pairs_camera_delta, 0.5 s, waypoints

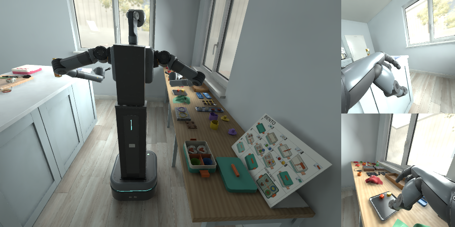R 62 -356 1715, -11 35 93, 71 -63 32, 37, tips 17 10 124, 27 83 125, 6 44 75, -13 40 67. L -700 -390 1632, -10 34 94, 70 69 -17, 37, tips 17 -9 124, 27 -83 125, 6 -44 74, -13 -40 67. Base. Camera 669, 8 -88 -46

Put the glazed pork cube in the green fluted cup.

R: position x=+13 y=+0 z=+59 rotation rx=-7.6 ry=+5.6 rz=+6.3 grip=-8 thumb thumb_x=+0 thumb_y=+5 thumb_z=+0 index index_x=+0 index_y=-7 index_z=+0 middle middle_x=+0 middle_y=+0 middle_z=-1 ring ring_x=+0 ring_y=+0 ring_z=+0 | L: position x=+0 y=+0 z=+0 thumb thumb_x=+0 thumb_y=+0 thumb_z=+0 index index_x=+0 index_y=+0 index_z=+0 middle middle_x=+0 middle_y=+0 middle_z=+0 ring ring_x=+0 ring_y=+0 ring_z=+0 | base forward=+0 left=+0 turn_left=+0.0
